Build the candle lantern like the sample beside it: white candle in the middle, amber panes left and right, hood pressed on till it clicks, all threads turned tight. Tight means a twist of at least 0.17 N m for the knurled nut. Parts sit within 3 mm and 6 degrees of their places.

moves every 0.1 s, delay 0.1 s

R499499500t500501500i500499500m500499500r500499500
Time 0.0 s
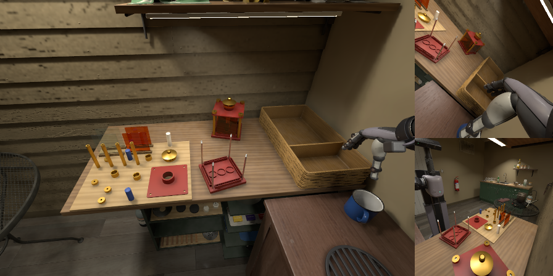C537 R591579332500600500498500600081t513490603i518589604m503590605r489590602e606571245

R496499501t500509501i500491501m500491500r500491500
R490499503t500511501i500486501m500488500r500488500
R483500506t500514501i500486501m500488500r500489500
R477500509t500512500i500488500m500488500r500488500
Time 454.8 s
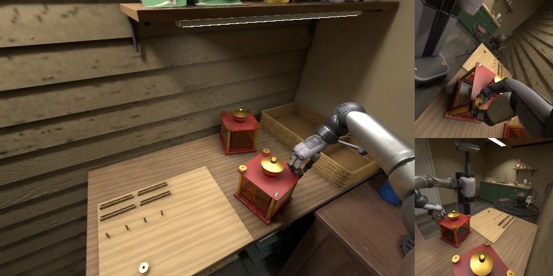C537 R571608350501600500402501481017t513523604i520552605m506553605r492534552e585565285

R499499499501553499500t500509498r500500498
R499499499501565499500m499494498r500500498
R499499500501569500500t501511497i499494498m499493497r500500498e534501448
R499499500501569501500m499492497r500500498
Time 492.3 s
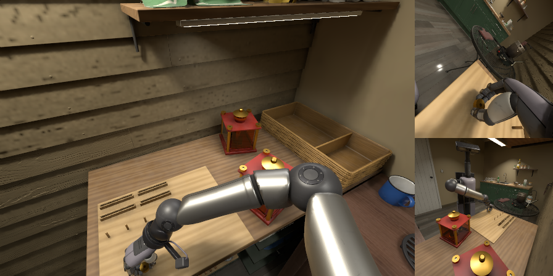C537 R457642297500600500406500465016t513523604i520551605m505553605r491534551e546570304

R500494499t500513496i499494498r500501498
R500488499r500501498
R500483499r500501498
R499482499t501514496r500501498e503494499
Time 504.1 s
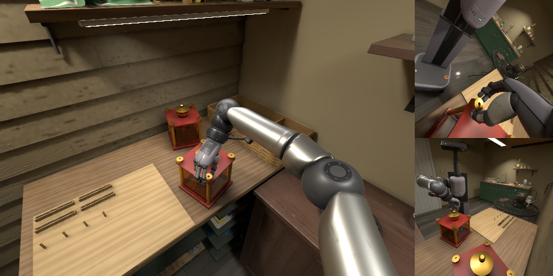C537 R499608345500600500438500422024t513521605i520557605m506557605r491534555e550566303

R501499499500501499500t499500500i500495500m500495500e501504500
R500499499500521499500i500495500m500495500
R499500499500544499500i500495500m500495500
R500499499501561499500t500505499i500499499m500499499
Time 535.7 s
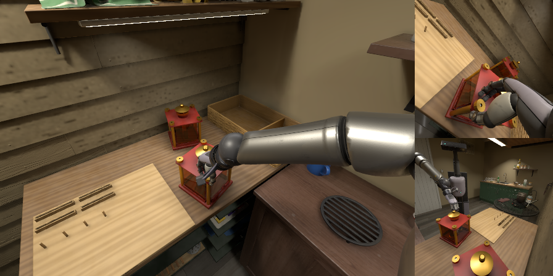C537 R499609345500600499438501578031t512517604i520561605m505560605r491534554e565535283

R501499500500442500500r500500501
R501499500500439501500
R501499500500435501500
R500499499500431501500e478542529
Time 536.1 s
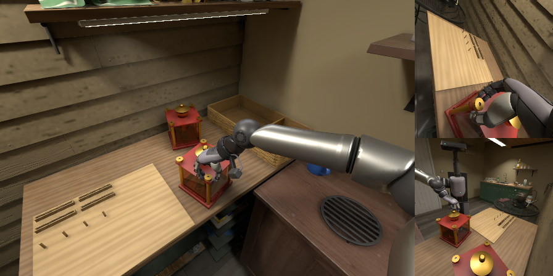C537 R500609345501600499402502522031t512517604i520561605m505561605r491534555e573555291

R498499499500429501500
R498499499500428501500
R498499499500428501500
R499499498500441501500t500505500i500495500m501496500
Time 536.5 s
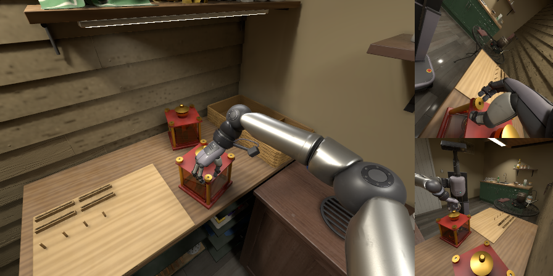C537 R500609345501600500412501452031t512517604i520561605m505561605r491534555e564563298

R499499498500464501500
R500499498500485500500t500505500i500495500m500496500
Rt500504500i500495500m500496500
R500499499500512499500t500504500i500495500m500496500
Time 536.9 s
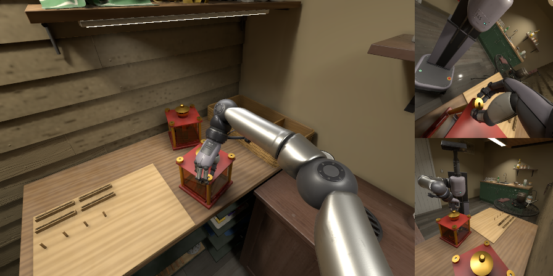C537 R500609345499600500439500420022t512522604i520556605m505556605r491534555e550566303

R499499500500533499500t500504500i500495500m500496500e533497491
R500499499501552499500t500503499i499498499m500500499
R500499499501563500500t501508498i499497499m500499499r500500499
R500499498500566500500t503512496i498494498m500496498r500500497e554484473
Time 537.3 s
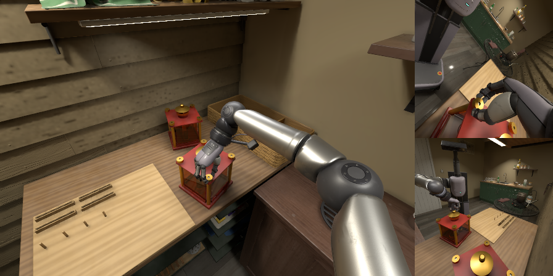C537 R500609345501600501414501449018t511524605i521554606m505555605r491534555e558565301

R499499498500567501500
R498499498500566501500t503511497i498491497m499494498
R498499498501564501500r500500498
R497499498501561501500r500500498
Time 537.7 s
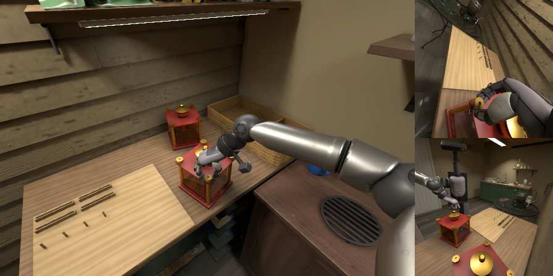C537 R500609345501600500405501532016t512525604i520554605m505553604r491534552e574554289

R496499498500560501500i499492498r500500498e460420471
R498499498500556501500e433415468
R500498499500540500500t505513496i500494498m500497499r500501498
R500498499501522500500
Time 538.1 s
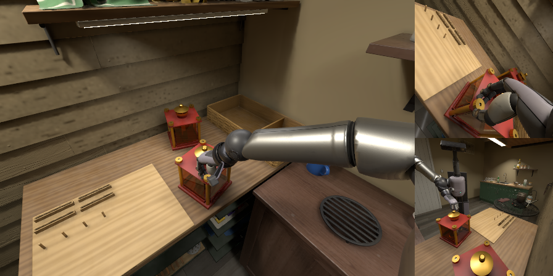C537 R499609345500600499438501578016t510524604i520552605m504553604r491534550e564534283

hold
Rt506512497m500495499r500501498
hold
Rt504509498i498493498m500496499
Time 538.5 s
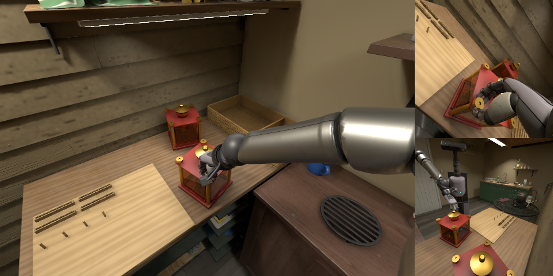C537 R500609345500600500448500585016t512525604i521554605m505553605r491536548e555526278

R498499499t501504499i499497499m500498499
R499499499500499500500t499500500i501500500m500501500r500499501
R498499499499487499500t500499500i501502500m500502500
R497499499499468499500t500498500i500503500m500503500
R499499500500451500500t501497500i500504500m500504500
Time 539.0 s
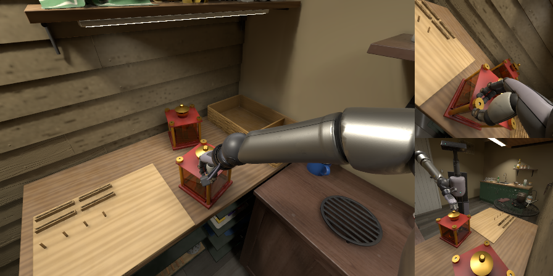C537 R500609345501600499442501581020t511523604i521555605m504555605r491535548e562531282

R503499501500442501500t501495500i500506500m500505500r500500502
R504499501500438501500t501495500i499504500r500499505
R501499500500434501500t501497500e500558528
R499499499500432501500m501501500r500499505
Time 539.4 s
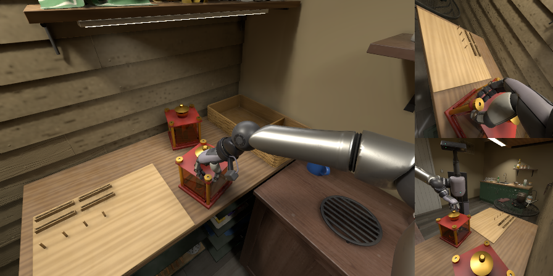C537 R500609345502600499404502530030t512518604i521561605m505560605r491534551e572554290

R498499499500430502500
R499499499500435502500t500505500i500495500m501495500
R498499498500455501500t500510500m500495500r500500501
R499499498t500507500i500495500m500495500
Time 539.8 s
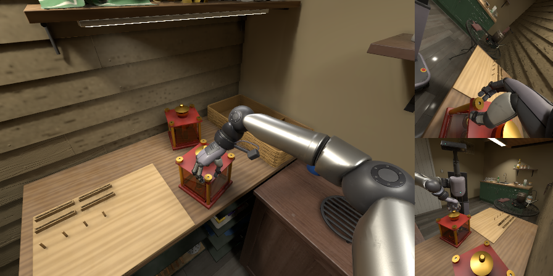C537 R500609345501600500408500462030t513518604i520560605m505560605r491533555e564562298

Ri500495500m500495500
R500499498500504500500t500499500i500497500m500497500
R500499499500524500500t501506498i499498499m500498499
R500500499500544499500t502514496i499495498m500495497r500500498e537490482
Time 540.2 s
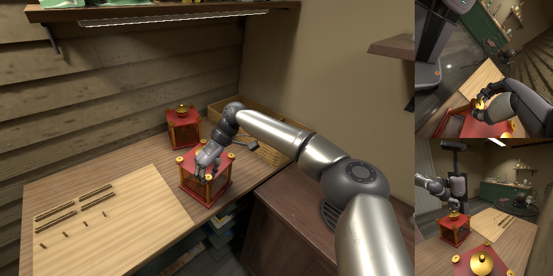C537 R500609345500600500415500447019t512522605i520554606m505554606r491533555e561563299

R500499499501558499500t503521493i499492497m499492496
R499499498501563500500t502515495i499493498m499494497r500500497
R499499498501565500500t503516495i499492497m499493497
R498499498501564501500t503517494i498490497m500492497r500500498
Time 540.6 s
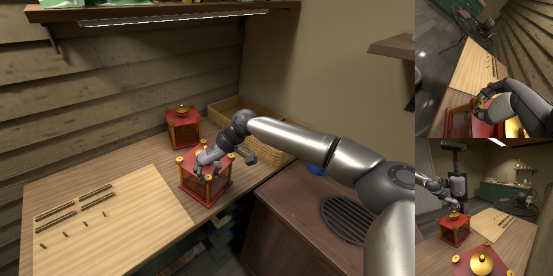C537 R500609345502600500400502508016t512526604i520554605m505554604r491534553e573555291

R497499498500562501500t504519493m500491497r500500498
R496499498500560501500t504520493i498489497r500500498
R497499499500557501500r500500498e426420467
R498499499500553500500
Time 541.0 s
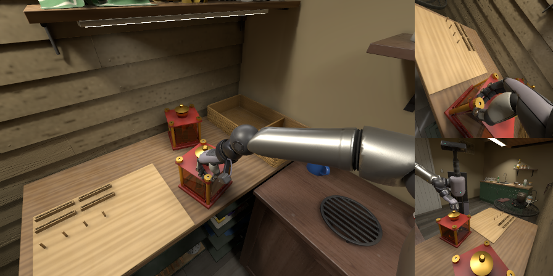C537 R499609345501600499425501566016t511525604i520553605m505553604r491534551e568539284

R499499499501551500500t507521492r500501498e400448464
R500499500501548499500
R501499500501535499500
R501499501501520499500m500488495r500501499
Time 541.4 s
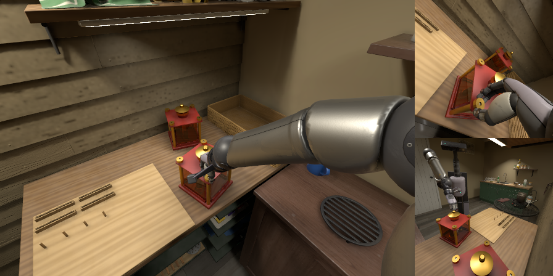C537 R500609345500600499474501597015t510526604i520553605m505555605r491534548e539519273

hold
hold
hold
hold
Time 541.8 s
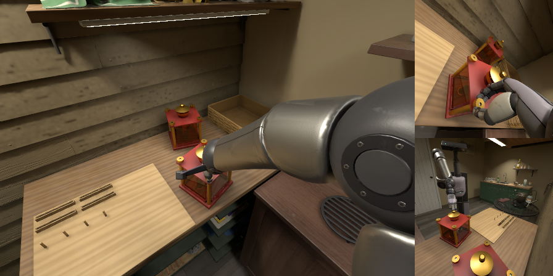C537 R500609345500600500491500600015t512526604i520552605m506555605r491535548e529518270

R500500500500500500500
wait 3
R501499500t504513496i499495498m499492497r500501499
R502499500499497500500t501503499i500499499m500498499r500501500
R501499500499484500500t500499500i500501500m500501500r500499500
R501500500499468500500t500498500i500502500m500502500r500499501
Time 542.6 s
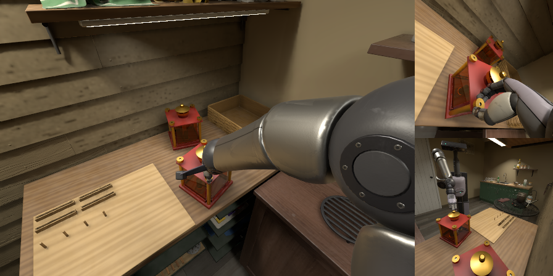C537 R500609345500600500489500599017t512525604i520553605m506556605r491536547e532518271

R500500500500457500500t500497500i500503500m500503500
R500500500500452501500t500495500i500505500m500505500r500500501
R500499501501451501500t500494500i500506500r500499504
R501498501501454501500t501503501i500497501m499495500r500499507
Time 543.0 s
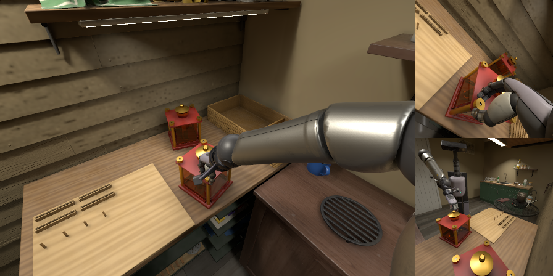C537 R499609345500600499445501583025t512521604i520557605m506560605r491535548e561531281

R502498501501467500500t501504501i500496501m499494500
Rr500500504
Rt500505500i499495500m500494500
R498499499500500500500t501507498i499495498m500496498
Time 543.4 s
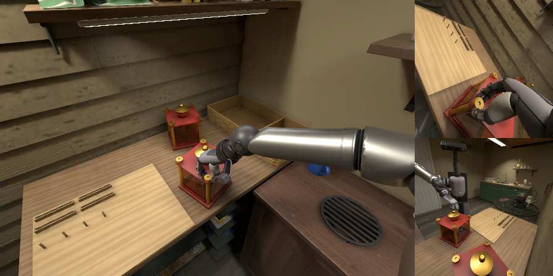C537 R500609345500600500420501560020t513523605i521556606m505556606r491534555e571542285

R499499499t501513495i499493497m500494497r500500497
Rt502515495i499493498
Rt501515495i499493498m499494497
Rr500500498
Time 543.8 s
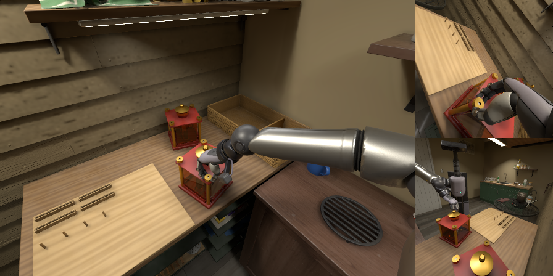C537 R500609345500600499420501560017t513525604i520554605m505554605r491534553e571542285

Rr500500498
Rm500494498r500500498
hold
Rr500501498
R498498499
hold
Rr500501498
hold
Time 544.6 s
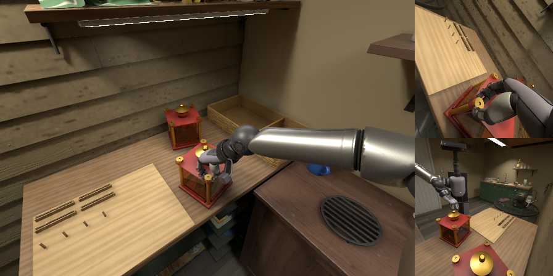C537 R500609345500600499420501560016t512525604i520554605m505554605r491535548e571542285

hold
R498499500500508500500
R498499500500515500500
R498498499500521500500t501516495i498492498e479472490
R498498499501523500500t502518494i498491497m500493497
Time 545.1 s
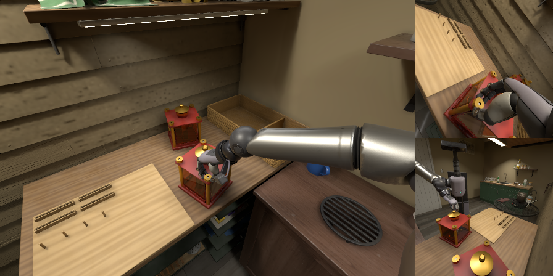C537 R499609345500600499426501567016t511525604i520553605m505554605r491536547e569540284

R498499500501524500500t504520493i498490497m500492497
R499499500500524499500t506521492m500491496
R499499500500524499500
R499499500500524499500t508521492e453473484
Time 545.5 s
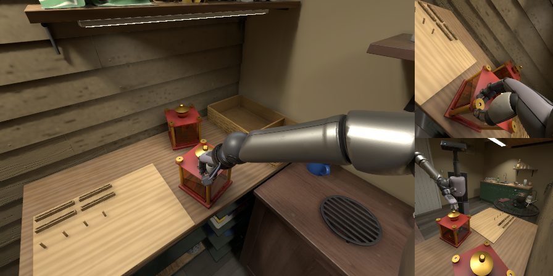C537 R499609345500600499447501585015t508526604i520552605m505554605r491536547e558528280

R499499500500525500500
R499498500500525500500t510520493
R499499500500524500500
R499499500501523499500t512520493
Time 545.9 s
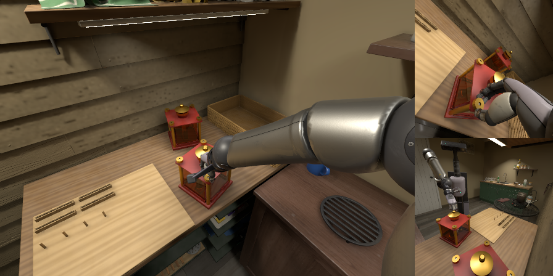C537 R500609345500600499475501597014t507526603i520552605m505553604r491536547e539519274

R499499499501519499500
R499499499500515499500t513521492i498490496
R498499499500511500500
R498499500500509500500
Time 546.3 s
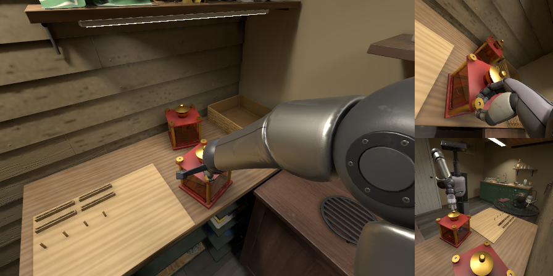C537 R500609345500600500493500600014t507526603i521552605m505553604r491536547e530518271

R498499499500508500500t515521492
R498499499500508500500
R497499499500508500500
R497499499500508500500
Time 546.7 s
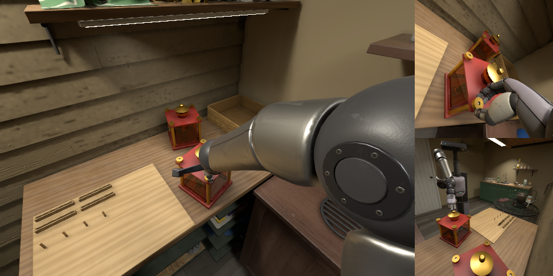C537 R500609345500600500502500600013t507527603i521553605m505552604r491536547e526518270

R497499499500508499500t516521492i497489496
R497499499500508499500
R497499499499508500500
R497499500499508500500
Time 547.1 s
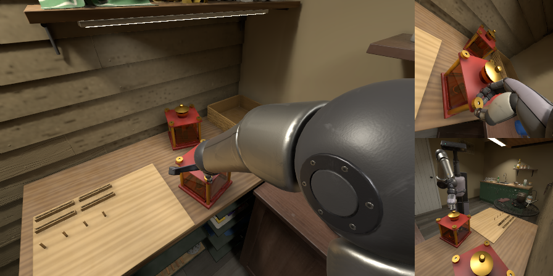C537 R500609345500600500511500599013t507527603i521553605m505552604r491536547e522518269

hold
R496499500500504500500i497487496m500494498
hold
hold
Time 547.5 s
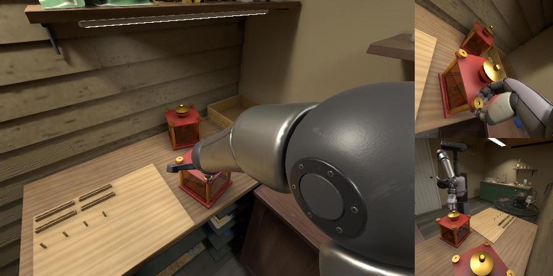C537 R500609345500600500517500599013t507527603i521553605m505551604r491536547e520518269

hold
R496499500500486500500
R496499500500474500500t513516494i497490496m500496498e535498509
R496499500500471500500t504505499i499496499m500499499e542499512
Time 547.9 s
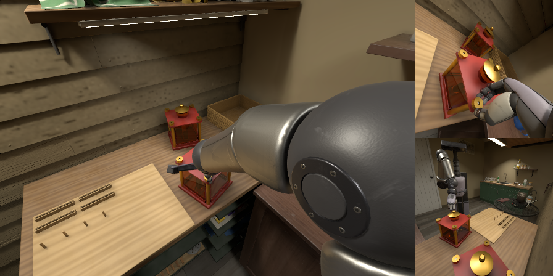C537 R500609346500600500506500600013t509527604i521553605m505551604r491536547e524518269

R496498500500476500500t499499500i500501500m500501500e537502511
R496498499499484500500t498498500i500502500m500503500e526502508
R496497499499490500500t499498500i500503500m500504501e519502505
R498498499500494500500t500497499i500504500m500504500e512501504
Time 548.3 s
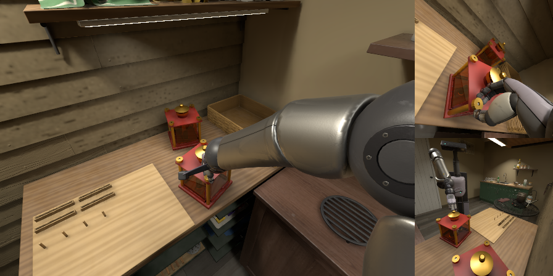C537 R500608345500600500483500599019t507523604i521556605m505554604r491536547e535518272

Rt503493500i500506500m500509501r500499504
Rt505493501m500507501
R499500499t504496501i499503500r500499505
Rr500499504
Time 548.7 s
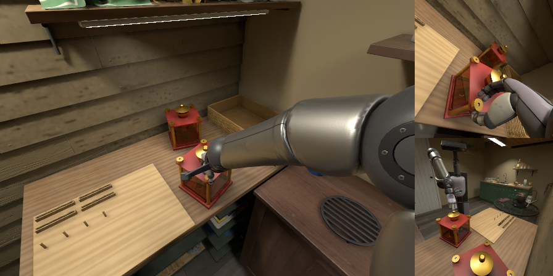C537 R500608345500600500481500598032t511517604i521561605m505561605r491535551e536519273

Rr500499504
Rt501500500
hold
R500501500
hold
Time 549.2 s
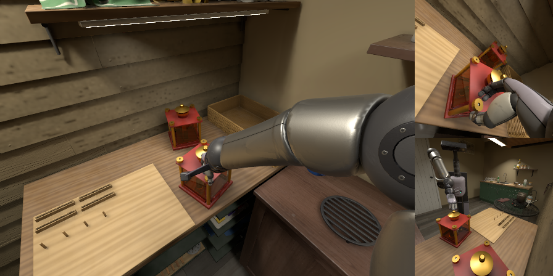C537 R500608345500600500481500598032t512517604i520561605m505562605r491534555e536519272

hold
hold
R500499499
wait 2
R499494499
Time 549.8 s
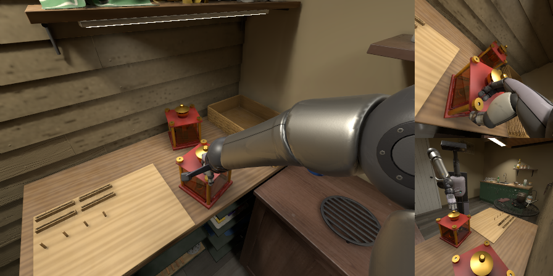C537 R500609345500600500481500598032t512517604i520561605m505562605r491534555e536519273

R500487498
R501474496
R503463491t500496500i500504500m500504500
R505454482t500488500i500513500m500512500
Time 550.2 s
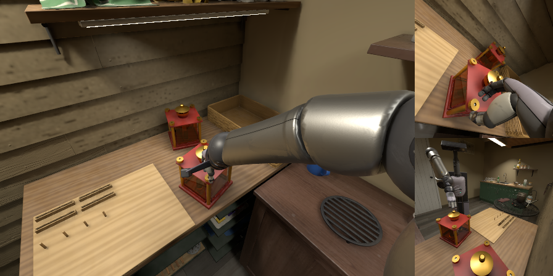C537 R500602344500600500481500598034t512516604i520562605m505563605r491534555e541517270

R508450473t500486500i500514500m500513500
R511451463e539491461
R514455458e546497462
R514461457e551505469
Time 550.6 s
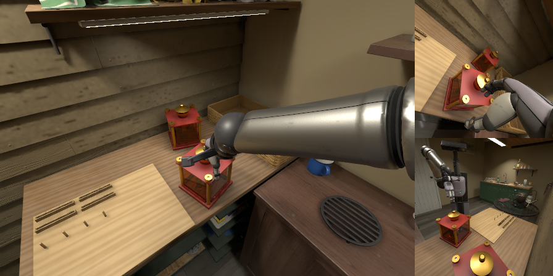C537 R504585334500600500481500598060t512503605i520576606m505575605r491534555e554514258

R513466462e553513480
R510474471e544515490
R506482481e531514496
R503490490e516508499
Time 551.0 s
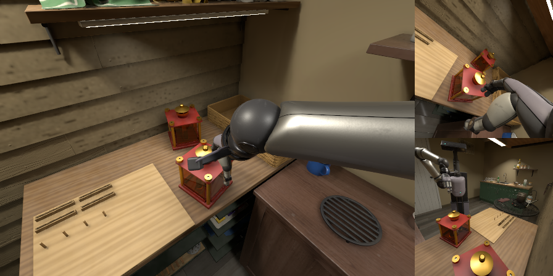C537 R507576324500600500481500598061t512502604i520576606m505575605r491534555e566517253

Re507504500
hold
hold
hold
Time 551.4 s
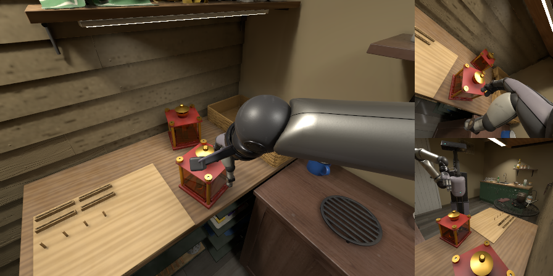C537 R508575322500600500481500598061t512502604i520576606m505575605r491534555e571519252

hold
R498500500
hold
hold
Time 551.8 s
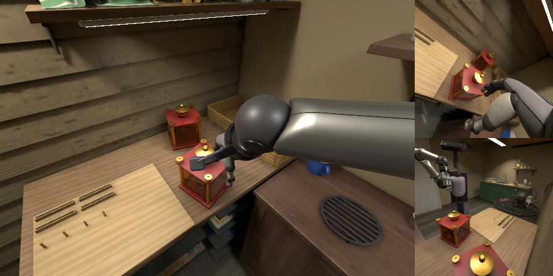C537 R508575322500600500481500598061t512502604i520576606m505575605r491534555e571519252

R498500500
